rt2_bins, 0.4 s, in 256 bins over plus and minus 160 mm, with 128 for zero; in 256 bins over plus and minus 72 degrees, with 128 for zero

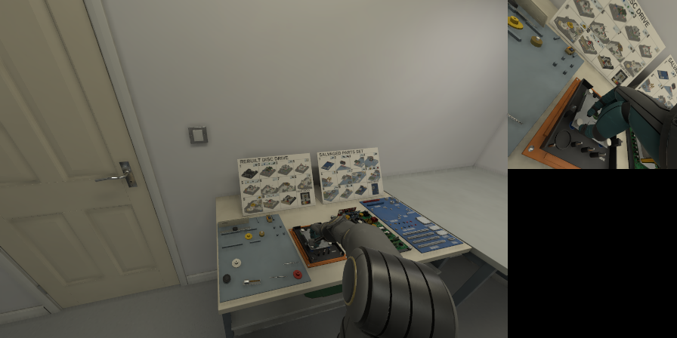R 448 -182 57, 2 0 -100, 99 -14 2, 11, tips 13 23 105, 13 56 105, 5 36 62. Base. Camera 29 141 629, 87 -16 -46, -18 -98 0

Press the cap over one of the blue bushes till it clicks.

0 129 128 132 128 128 128 221 128 128 128 128 128 128 128 128 128 128 128 128
